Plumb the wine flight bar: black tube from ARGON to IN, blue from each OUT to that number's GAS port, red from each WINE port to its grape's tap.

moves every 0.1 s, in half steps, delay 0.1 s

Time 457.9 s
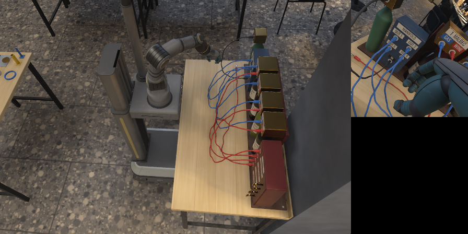C558 R539798525499599516599503486025t513521604i518558605m503557605e469720461

hold
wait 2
R501502502
R500506506500498503500e508500504
R499512511501498504500e514500507
R496518517501498507500e521502509
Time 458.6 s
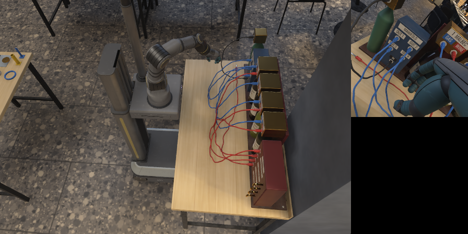C558 R539799526498599517599504487025t513521604i518558605m503557605e469720461

R494524521502498509500e526502515
R493528526501498510500e530502520
R493532529501498510500e532500525
R491534533499498508500e531500531
R490536535499498508500e531500537
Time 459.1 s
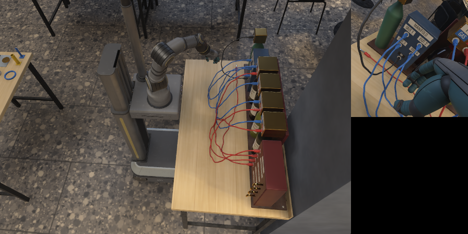C558 R537804531492598517599510488025t513521604i518558605m503557605e475720466

R488538536498496507500e529500541
R490536537497496505500e526500543
R490534537495496504500e520500549
R491530536e514500551
R493524538497498500500e508500553
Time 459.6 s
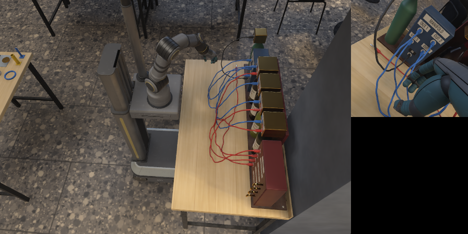C558 R534812539488598514598514490025t513521604i518558605m503557605e480720475

R494518536497498497500e501500551
R495510538498498494500e494500552
R495504538498498491500e489500549
R497496539499498490500e485498544
R498492538499498490500e481498540
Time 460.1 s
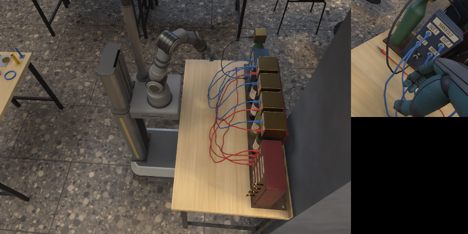C558 R533814547492599512599509491025t513521604i518558605m503557605e479720484

R500486537502498490500e479498534
R498482535504498489500e479498528
R499480533505498490500e478496521
R499478530505498490500e480498517
R498480525506498492500e483498514
